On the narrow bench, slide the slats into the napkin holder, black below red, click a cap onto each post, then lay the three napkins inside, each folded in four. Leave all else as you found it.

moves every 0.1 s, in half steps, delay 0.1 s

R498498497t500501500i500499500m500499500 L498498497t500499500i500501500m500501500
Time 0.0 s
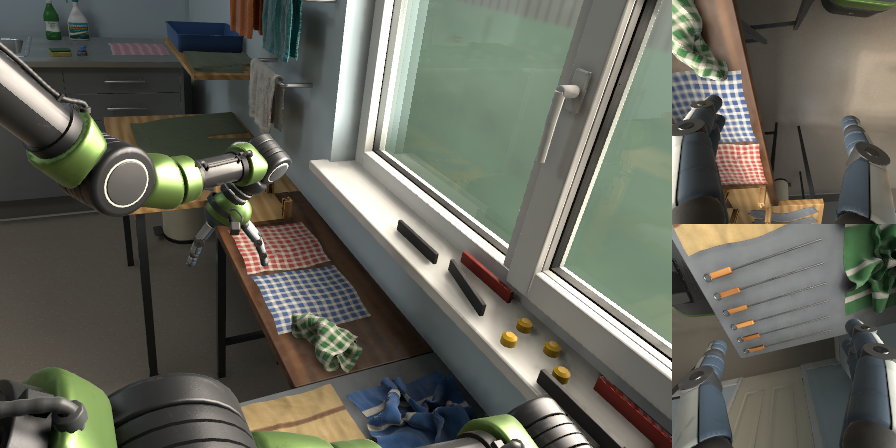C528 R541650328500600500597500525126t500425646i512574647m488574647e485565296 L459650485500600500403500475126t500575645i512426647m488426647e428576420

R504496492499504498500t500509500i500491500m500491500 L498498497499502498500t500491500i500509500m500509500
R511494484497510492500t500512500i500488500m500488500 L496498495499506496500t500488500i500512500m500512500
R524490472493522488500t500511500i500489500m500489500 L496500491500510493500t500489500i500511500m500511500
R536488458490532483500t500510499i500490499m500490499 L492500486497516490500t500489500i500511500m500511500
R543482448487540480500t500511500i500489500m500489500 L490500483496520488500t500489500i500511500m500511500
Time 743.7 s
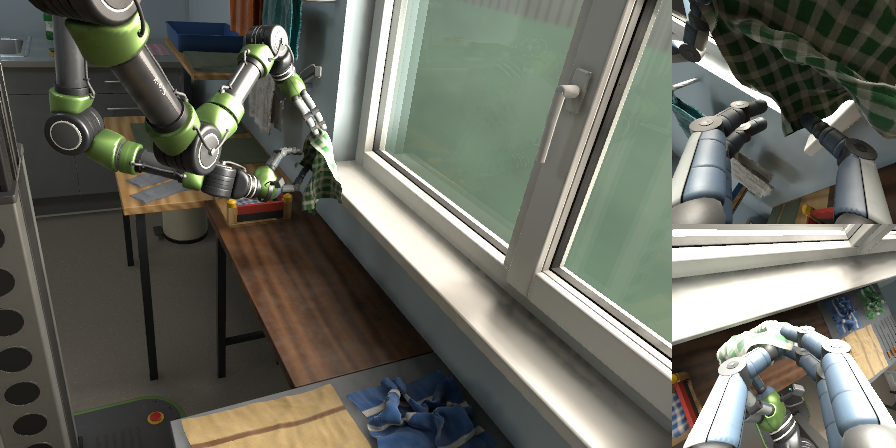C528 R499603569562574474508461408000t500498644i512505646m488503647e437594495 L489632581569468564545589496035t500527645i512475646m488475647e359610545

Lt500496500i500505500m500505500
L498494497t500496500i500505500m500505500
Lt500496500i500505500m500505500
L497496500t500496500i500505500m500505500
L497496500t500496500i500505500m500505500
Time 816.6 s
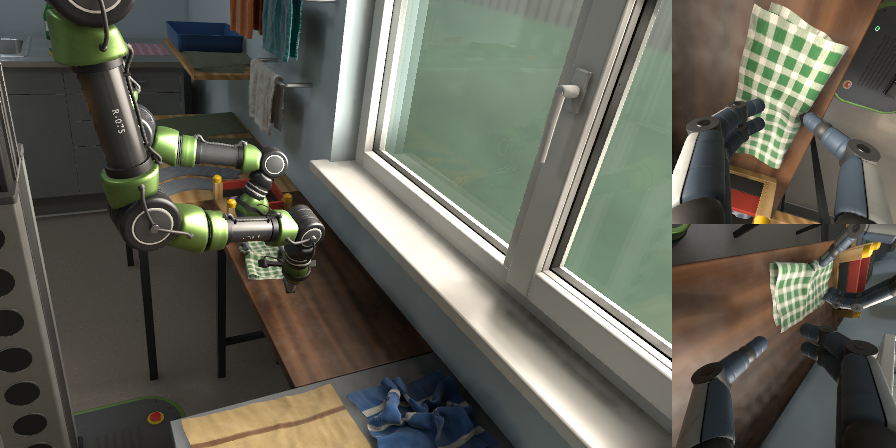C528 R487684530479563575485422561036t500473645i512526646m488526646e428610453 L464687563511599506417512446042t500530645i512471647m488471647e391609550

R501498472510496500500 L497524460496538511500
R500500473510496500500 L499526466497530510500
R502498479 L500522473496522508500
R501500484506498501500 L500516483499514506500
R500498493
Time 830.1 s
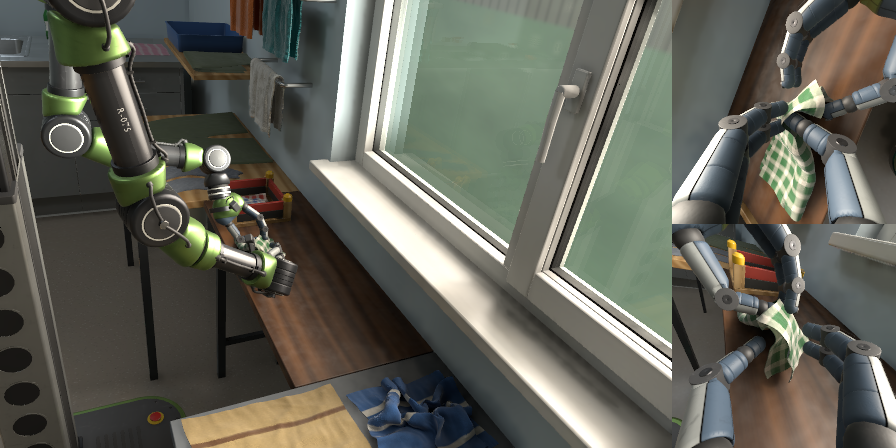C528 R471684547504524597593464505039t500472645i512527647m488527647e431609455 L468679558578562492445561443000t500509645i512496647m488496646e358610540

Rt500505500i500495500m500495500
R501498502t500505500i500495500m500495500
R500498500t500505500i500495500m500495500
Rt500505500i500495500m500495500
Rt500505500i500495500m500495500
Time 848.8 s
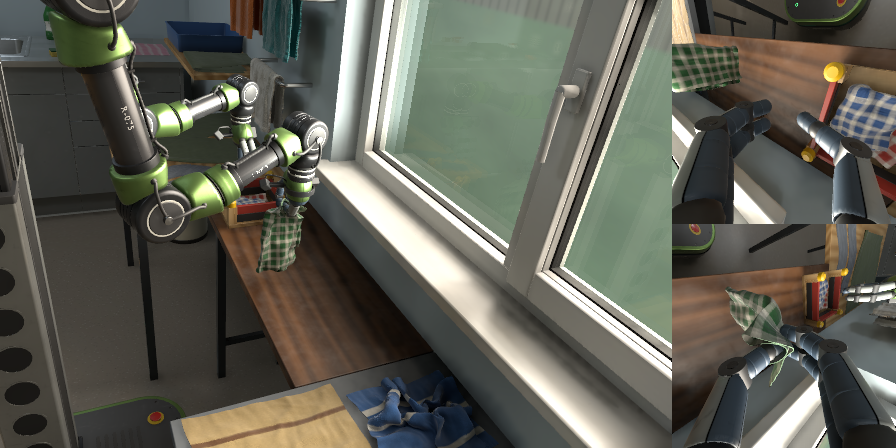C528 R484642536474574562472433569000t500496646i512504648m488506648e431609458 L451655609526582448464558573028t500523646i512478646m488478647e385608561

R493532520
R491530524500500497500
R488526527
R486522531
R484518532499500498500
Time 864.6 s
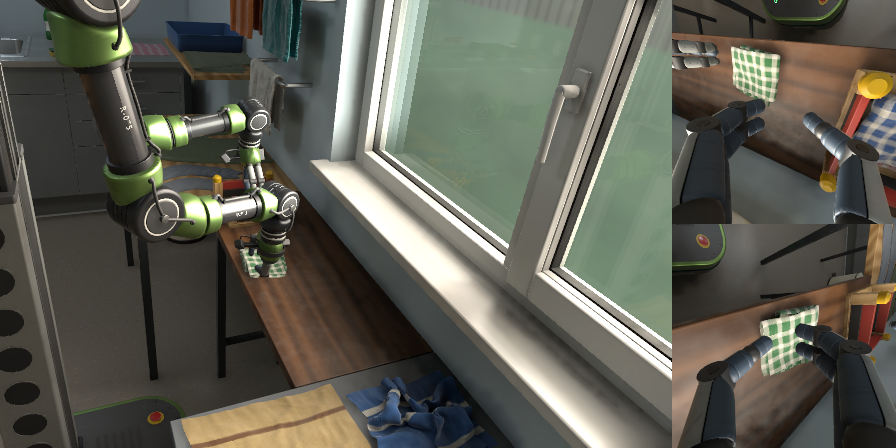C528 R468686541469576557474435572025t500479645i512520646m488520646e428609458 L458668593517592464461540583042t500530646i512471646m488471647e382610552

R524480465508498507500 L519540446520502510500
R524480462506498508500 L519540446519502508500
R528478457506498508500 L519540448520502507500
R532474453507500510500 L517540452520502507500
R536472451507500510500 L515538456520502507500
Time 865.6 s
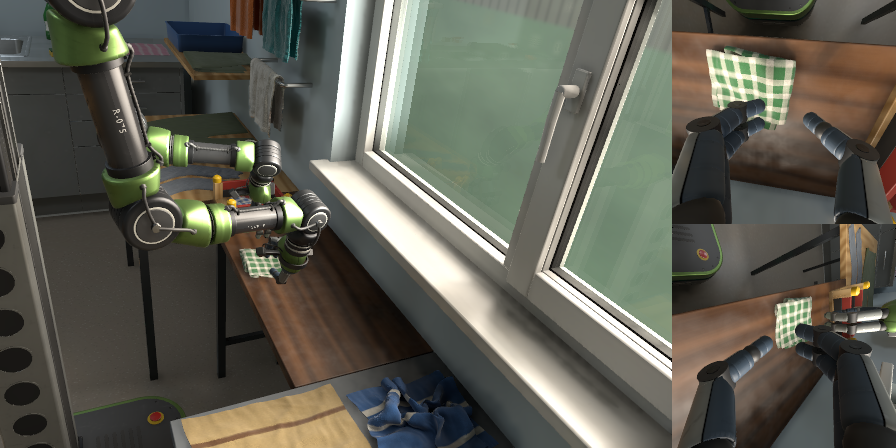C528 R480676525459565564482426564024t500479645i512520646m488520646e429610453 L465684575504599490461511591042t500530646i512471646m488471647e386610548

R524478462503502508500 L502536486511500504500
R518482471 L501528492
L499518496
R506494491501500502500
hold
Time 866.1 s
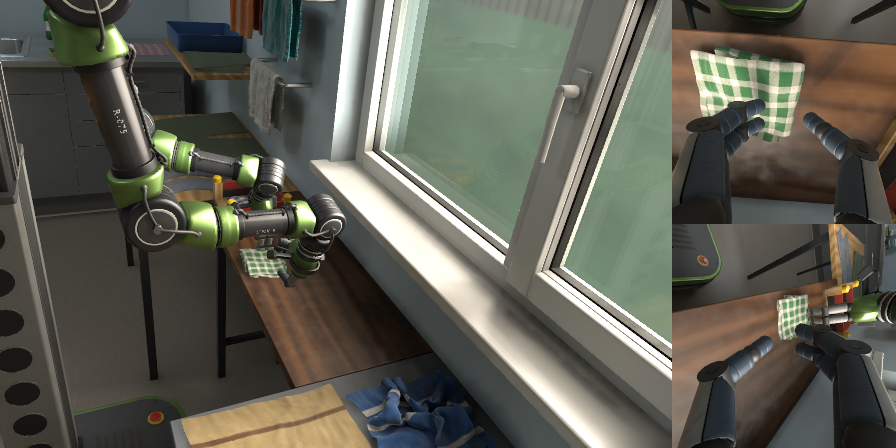C528 R485672518457562566486423563024t500479645i512520646m488520646e431609453 L466690572501600497461503592042t500530646i512471646m488471647e390609548

R499498498
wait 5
R498500501
hold
hold
R497498500
R497498500
hold
L498500501
L498504501500502500500
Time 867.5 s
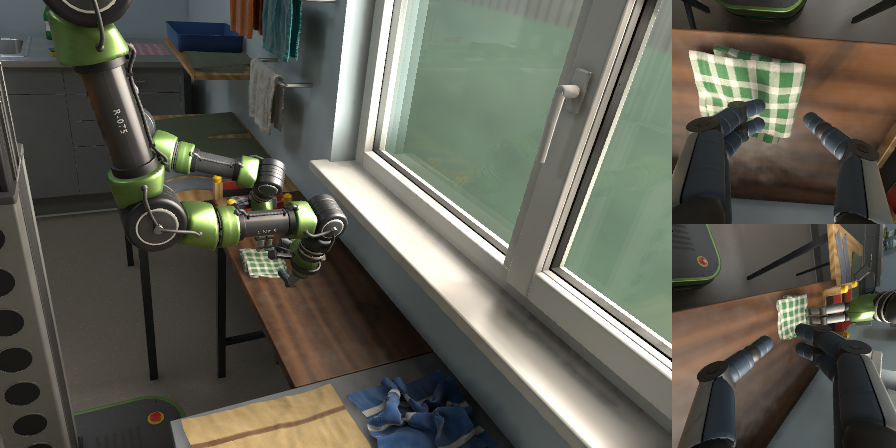C528 R486672518456561566486423562024t500479645i512520646m488520646e432609453 L466691572501600497461503592042t500530646i512471646m488471647e390609548

L498508501
L499514498503504500500
L499518498503506500500
L499522498503506500500
L497522500503506500500
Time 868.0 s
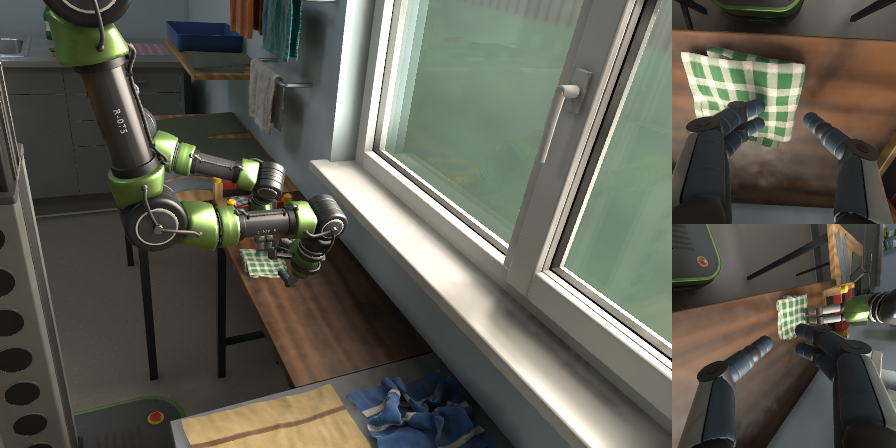C528 R486672518456561566486423562024t500479645i512520646m488520646e432609453 L466693572501600498463502593042t500530646i512471646m488471647e391609548

L497522500
L497520500
L497516500
L497512500
L499508498
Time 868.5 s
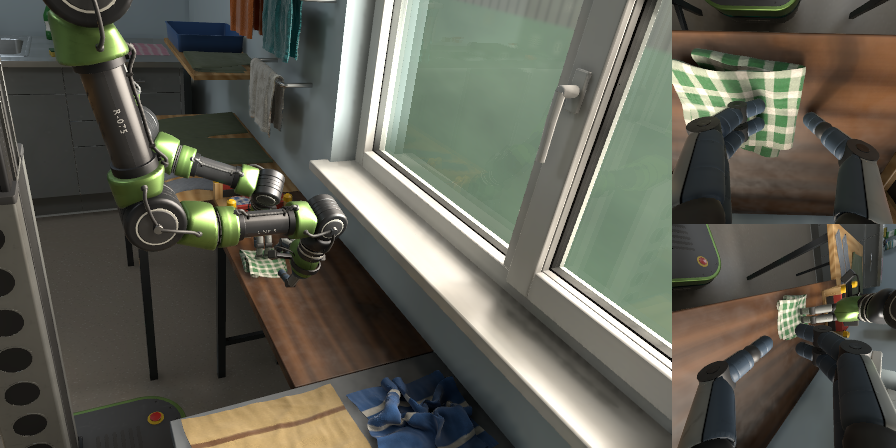C528 R486672518456561566486423562024t500479645i512520646m488520646e432609453 L466697572500600499465501594042t500530646i512471646m488471647e392608548

hold
hold
Li500499501
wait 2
Lt500494499i500504500m500504500
L499502496
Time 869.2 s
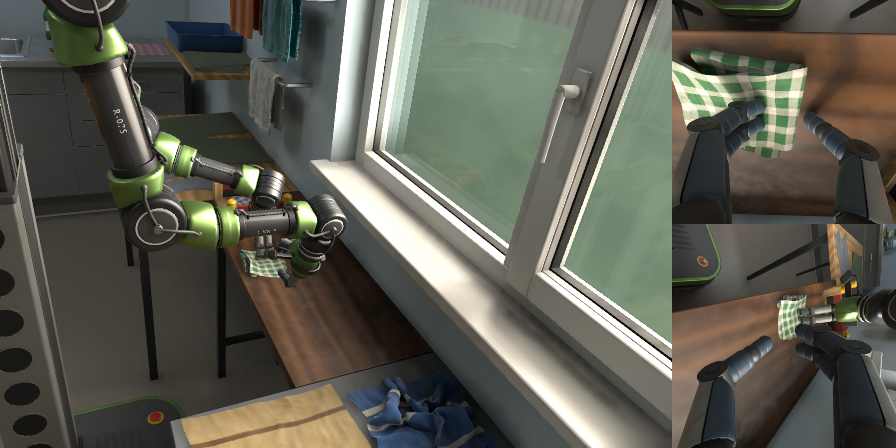C528 R486672517456561566486423562024t500479645i512520646m488520646e432609453 L466698572501600499465502594042t500531646i512472646m488472646e392608548

L500502493503500500500t500495500i500505500m500504500
L500502493t500496500i500504500m500504500
L500502490t500496500i500504500m500504500
L500502490t500495500i500504500m500504500
L500502490501500502500t500496500i500504500m500504500
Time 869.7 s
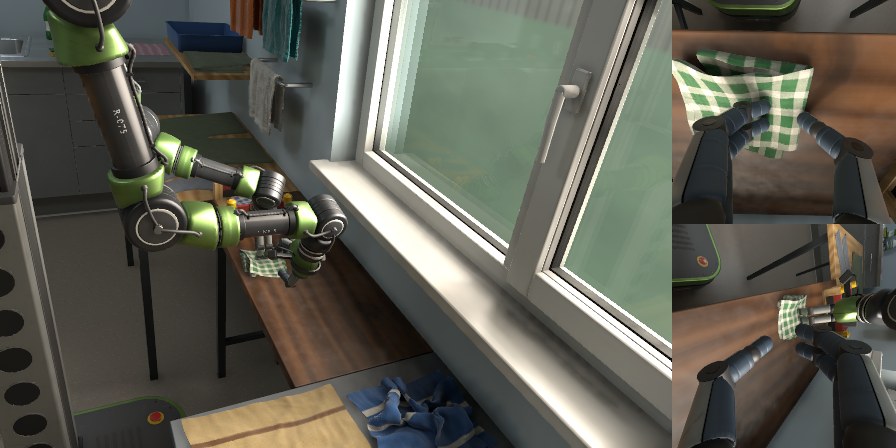C528 R486672517456561566486423562024t500479645i512520646m488520646e432609453 L466698571501600499465501594028t500523645i512478646m488477646e393608547

L500502490t500496501i500504501m500503501
L500502490t500496500i500503501m500503501
L500502490t500495500i500503501m500503501
L500502490t500494500i500504501m500504501
L502502489t500494500i500504501m500504501
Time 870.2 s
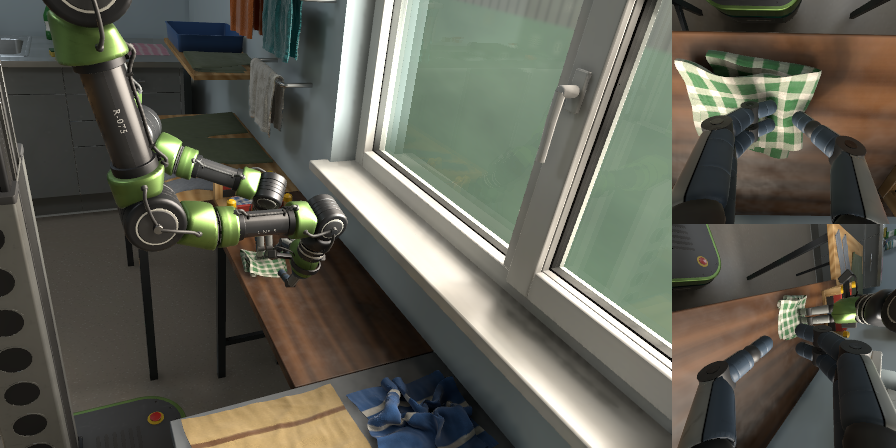C528 R486672517456561566486423562024t500479645i512520646m488520646e432609453 L467698569500600500465500594016t500517646i512484646m488484646e394608547

L502502489t500494499i500504500m500504500
L502504489t500493499i500505500m500505500
Lt500498499i500505500m500505500
Li500505500
L498502497i500505500m500505500
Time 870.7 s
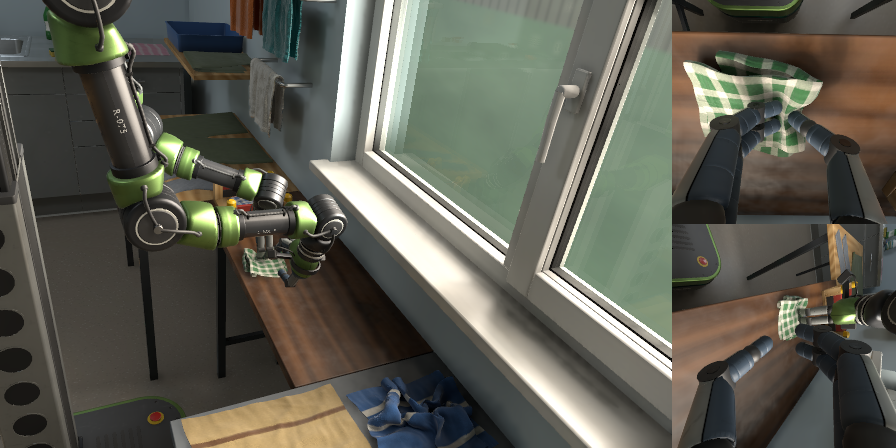C528 R486672517456561566486423562024t500479645i512520646m488520646e432609453 L468697567500600500465500594006t500514646i512490647m488490646e394608547

Li500505500m500505500
Li500505500m500505500
Li500505500m500505500
Li500505500m500505500
Li500503500m500503500
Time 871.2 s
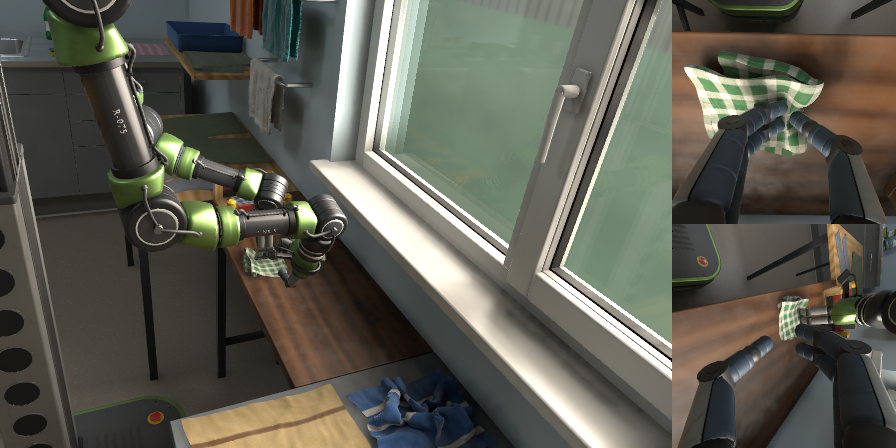C528 R486672517456561566486423562024t500479645i512520646m488520646e432609453 L468697567500600500465500594003t500515646i512496647m488495647e394608547

Lt500486494i500509495m500509495
Lt500475487i500517490m500518490
Lt500468481i500522486m500524486
Lm500523486
Lt500470482
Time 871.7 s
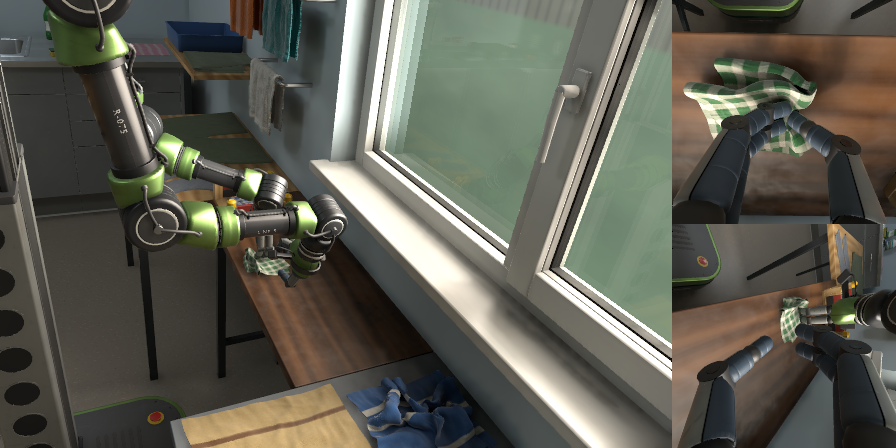C528 R486672518456561566486423562024t500479645i512520646m488520646e432609453 L468698567500600500465500594000t500511644i512499645m488497646e394608547

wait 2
Lt500472483
hold
L499498498499500498500
L499492498496500498500
L497484500490498497500
L497474500485498494500
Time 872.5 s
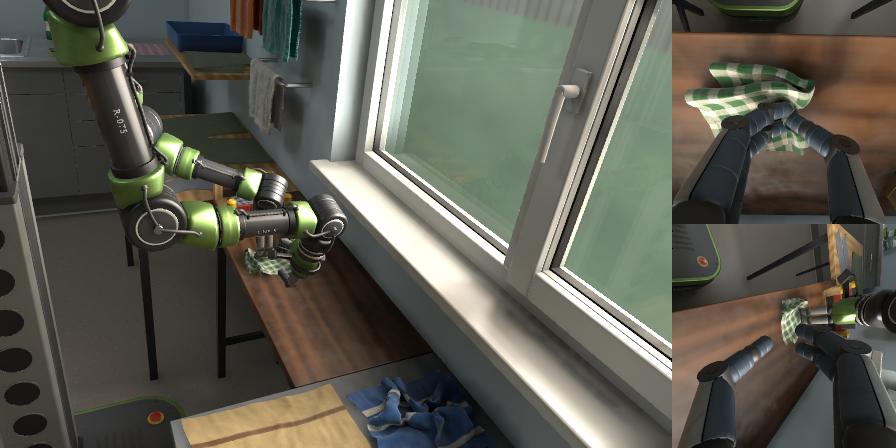C528 R486672518456561566486423562024t500479645i512520646m488520646e432609453 L468697567500600499465501594000t500510644i512500645m488499645e394608547

L498466501482498493500
L498460501480498493500
L500458503478498491500
L498458504478498491500
L498460507478496491500
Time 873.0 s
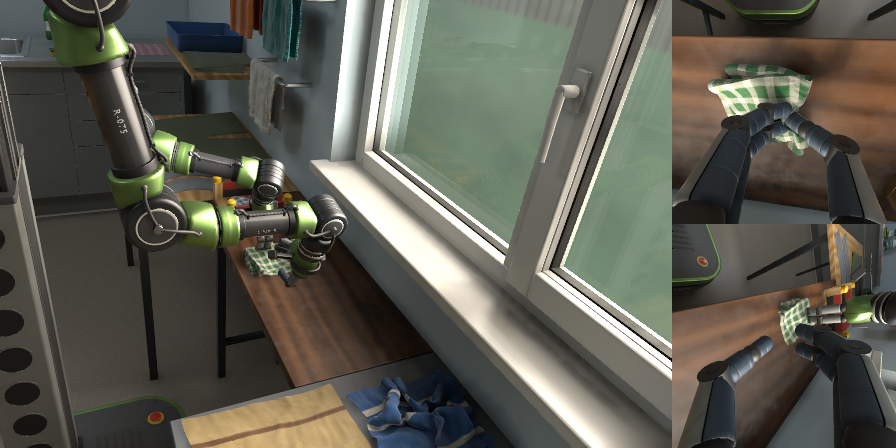C528 R486672518456561566486423562024t500479645i512520646m488520646e432609453 L468691567505599488464513593000t500510644i512500645m488499645e389609548

L498460507478496491500
L498460507478494491500
L496460508478494491500
L497460510478494491500
L497460510478494491500
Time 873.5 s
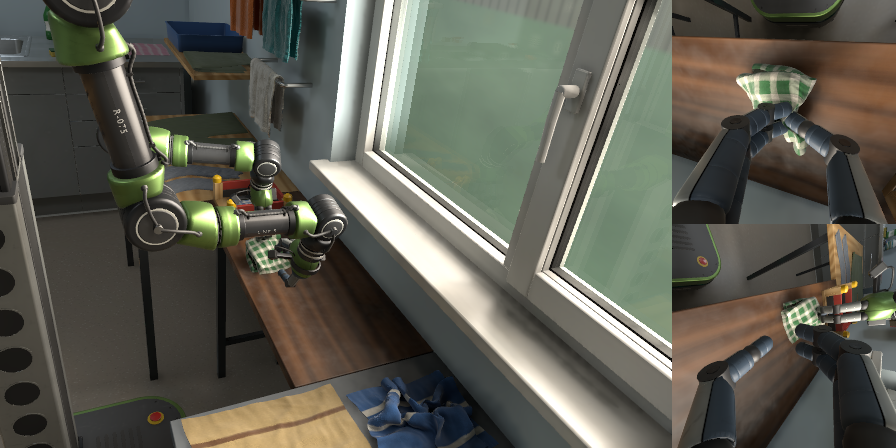C528 R486672518456561566486423562024t500479645i512520646m488520646e432609453 L468683568511596474463528588000t500510644i512500645m488499645e385610548

L498462511481492492500
L497462512481490492500
L497462512484490492500
L495462514484488492500
L497464512484488492500
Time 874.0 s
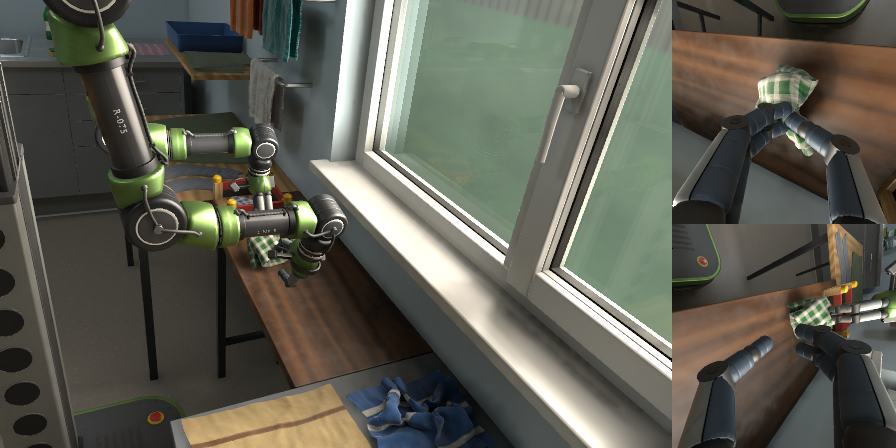C528 R486672518456561566486423562024t500479645i512520646m488520646e432609453 L468676570519591462460542582000t500510644i512500645m488499645e383610549

L497466512485488494500
L497470510488490494500
L497474510491492494500
L498482507
L498490504496498498500
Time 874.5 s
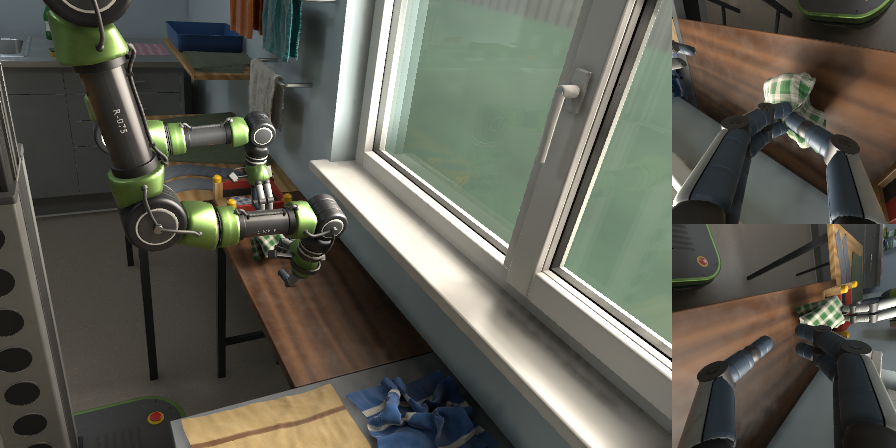C528 R486672518456561566486423562024t500479645i512520646m488520646e432609453 L468669572526586456457551574000t500510644i512500645m488499645e381610550

hold
hold
L499498498
hold
hold
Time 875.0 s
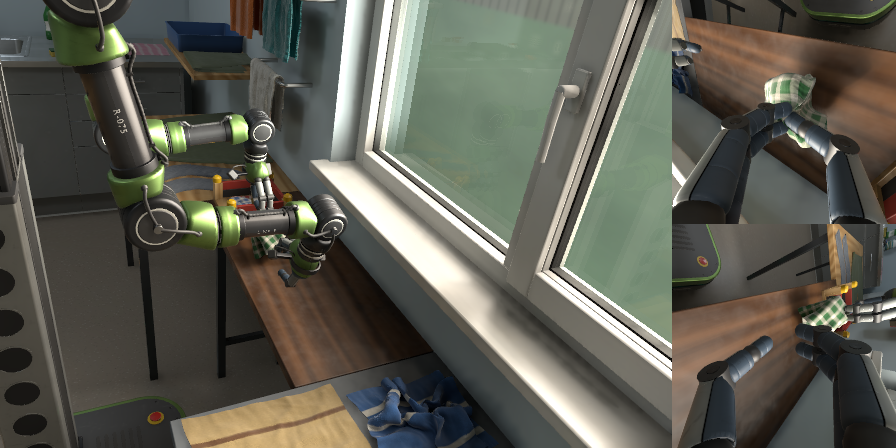C528 R486672518456561566486423562024t500479645i512520646m488520646e432609453 L468668573527585455456553573000t500510644i512500645m488499645e381610550

hold
hold
hold
hold
L496490505498494497500
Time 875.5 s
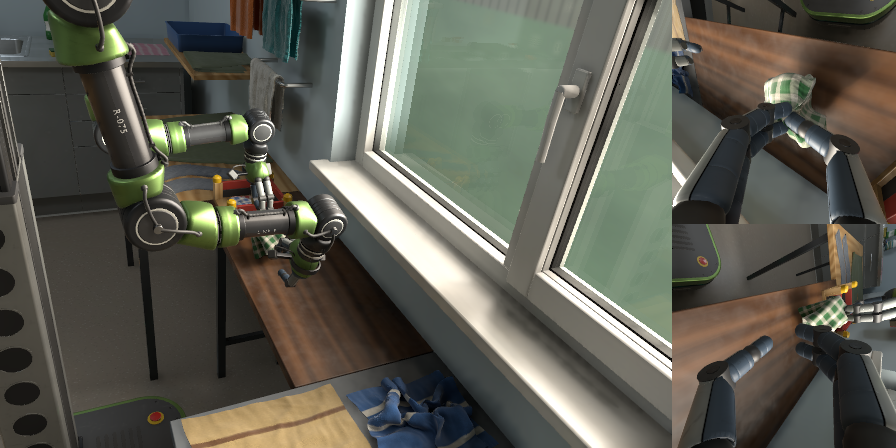C528 R486672518456561566486423562024t500479645i512520646m488520646e432609453 L468668573527585455456553573000t500510644i512500645m488499645e381610550

L496480511495488496500
L494466519490480493500
L494456525488476491500
L492448529487470490500
L491448532486468488500
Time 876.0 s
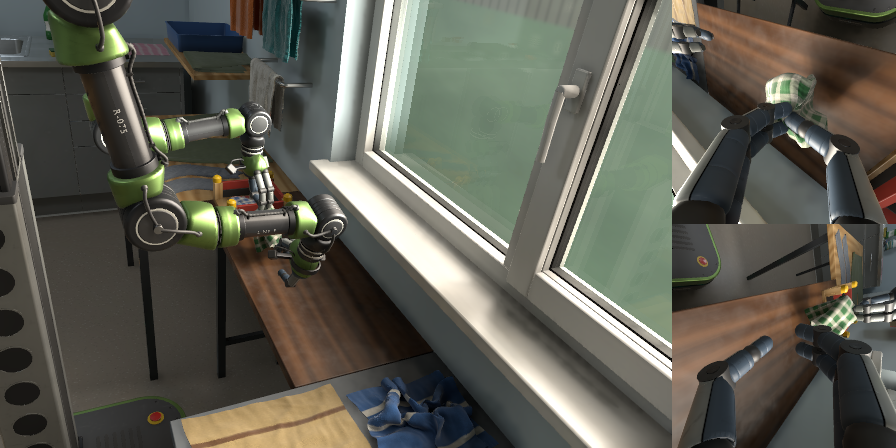C528 R486672518456561566486423562024t500479645i512520646m488520646e432609453 L467663576535582454451558565000t500510644i512500645m488499645e380610550

L491450534487466490500
L490456537489466488500
L490460540490466490500
L490466543493466490500
L491468544494464492500
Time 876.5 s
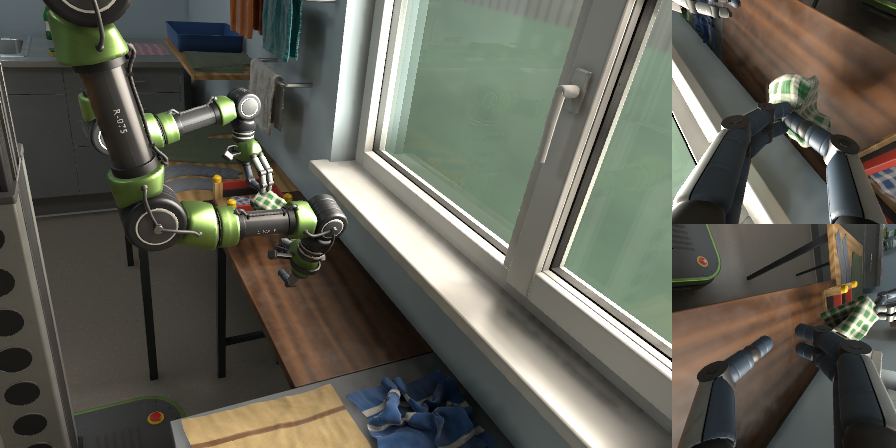C528 R486672518456561566486423562024t500479645i512520646m488520646e432609453 L466654583551575457443566548000t500509644i512500645m488499645e377611550

L491470544494464492500
L489472546494464492500
L489472546496464491500
L489474548496464491500
L488478551497462492500
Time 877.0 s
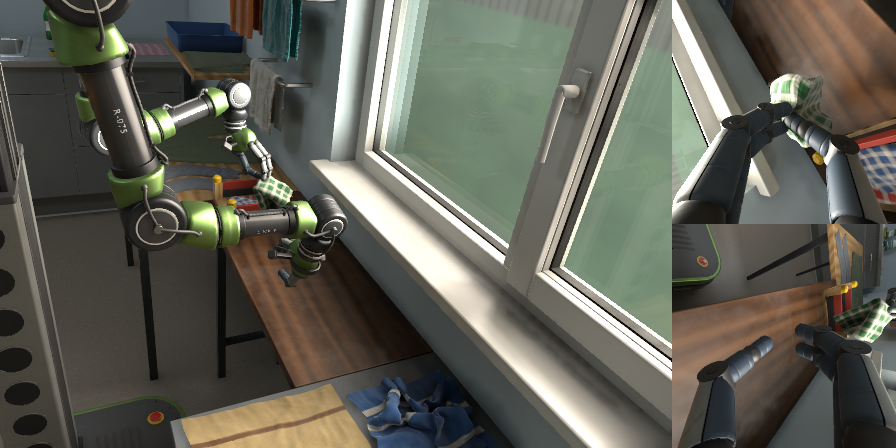C528 R486672518456561566486423562024t500479645i512520646m488520646e432609453 L465648593564570469437571531000t500509644i512500645m488499645e375611549

L488482557498462494500m500521488
L489488561499462496500
L488492564500462497500
L488494567499462498500
L487494565500462500500
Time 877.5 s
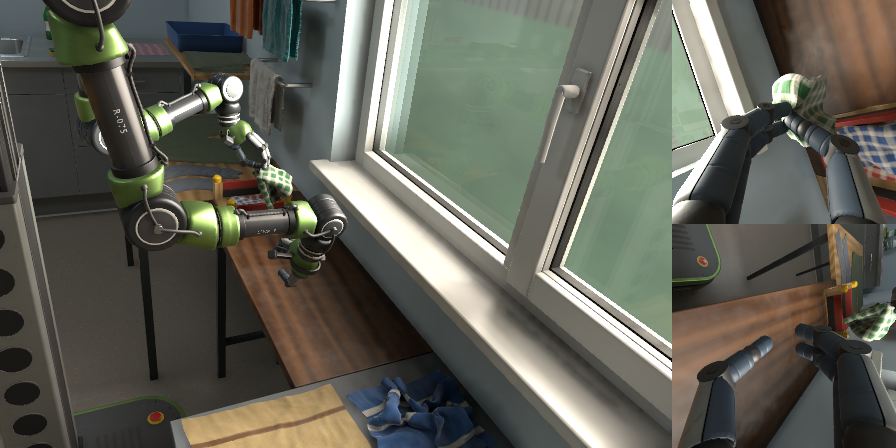C528 R486672518456561566486423562024t500479645i512520646m488520646e432609453 L463646605573567486434574513000t500509644i512500645m488499645e375611549

L485494566500462500500
L485496566502464499500
L486496568502464499500
L487498570500466500500
L487500570501468502500
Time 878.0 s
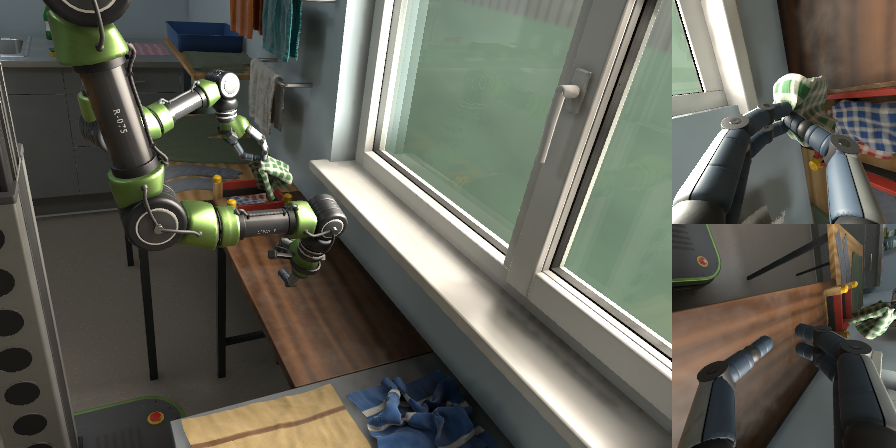C528 R486672518456561566486423562024t500479645i512520646m488520646e432609453 L460645619574567504433574497000t500509644i512500645m488499645e376610551

L487504570500472503500
L489508568501474504500
L489516566499476506500
L492526559499480508500
L494538545497484510500
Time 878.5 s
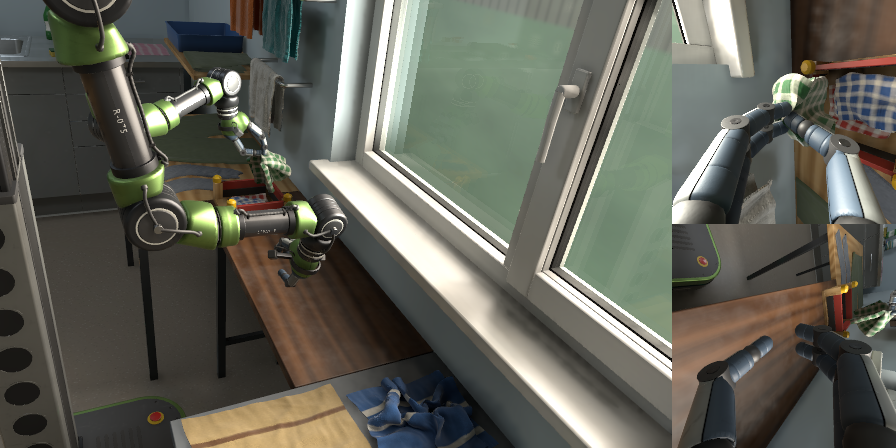C528 R486672518456561566486423562024t500479645i512520646m488520646e432609453 L458647633571569517433573484000t500509644i512500645m488500645e379610557

L497544530497490512500
L499544516
L500536507499498508500
L500524500
hold
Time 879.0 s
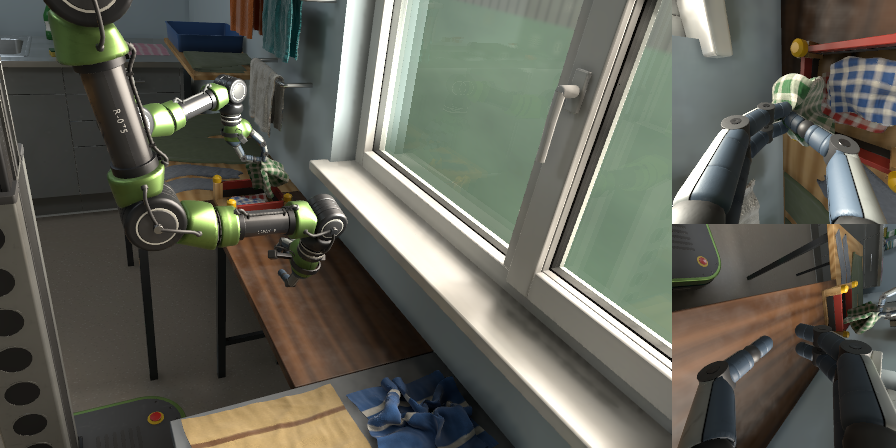C528 R486672518456561566486423562024t500479645i512520646m488520646e432609453 L458655638565573520430568479000t500509644i512500645m488500645e383609561

L499502498
hold
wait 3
L502502499
L504508499498500501500
L509516498
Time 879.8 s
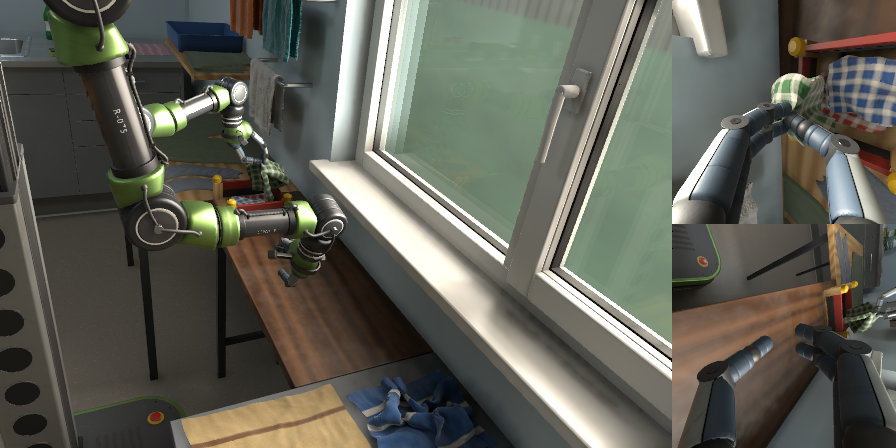C528 R486672518456561566486423562024t500479645i512520646m488520646e432609453 L458656638564574520429567479000t500509644i512500645m488500645e383609562

L510522497
L506526495
L501528494
L488524491
L480520487
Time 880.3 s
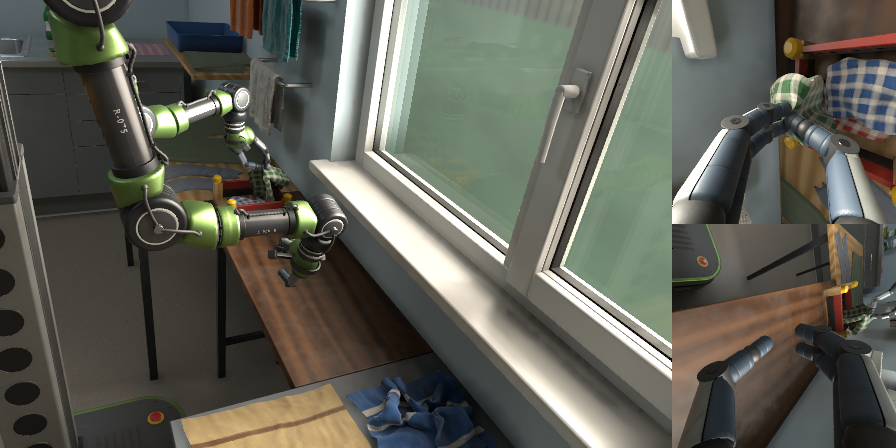C528 R486672518456561566486423562024t500479645i512520646m488520646e432609453 L460661638564574519429567478000t500509644i512500645m488500645e384608562

L473516488
L472514486
L470514487
L471514484
L471512484
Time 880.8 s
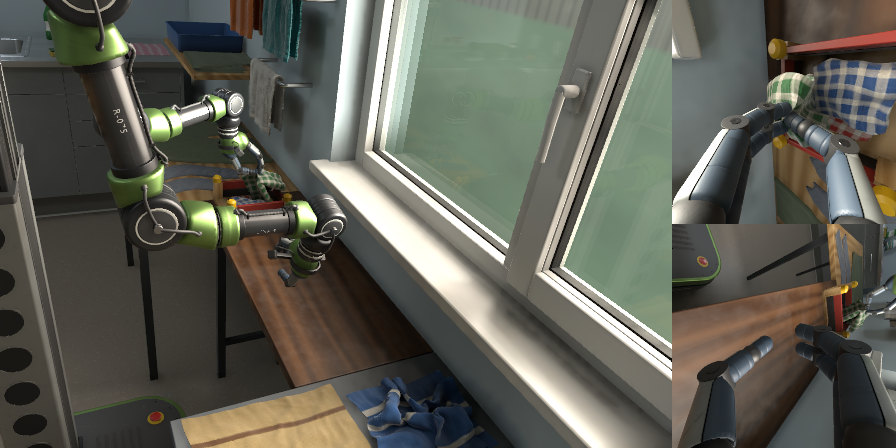C528 R485672518456561566486423562024t500479645i512520646m488520646e432609453 L455665636564574519429567478000t500509644i512500645m488500645e381609559

L471512484
L469514486
L470516487
L472516486
L472518486
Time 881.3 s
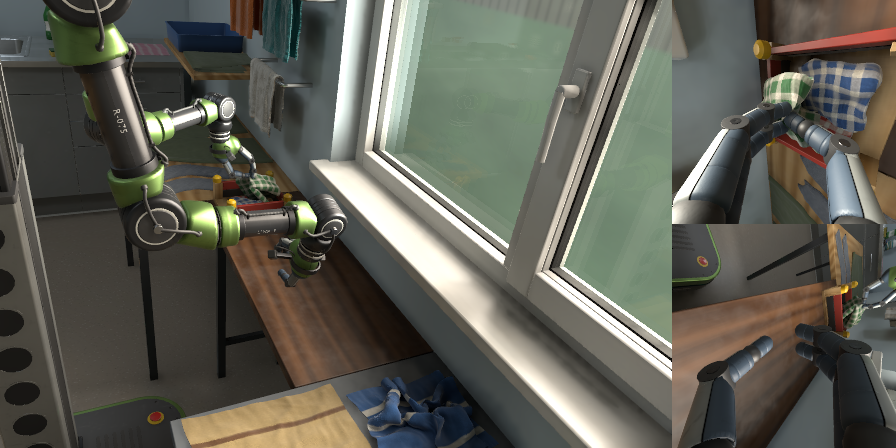C528 R486672518456561566486423562024t500479645i512520646m488520646e432609453 L449668633564574519429567478000t500509644i512500645m488500645e378610555

L473518488500498500500
L473520488
L475520486
L476522488500498500500
L477522490
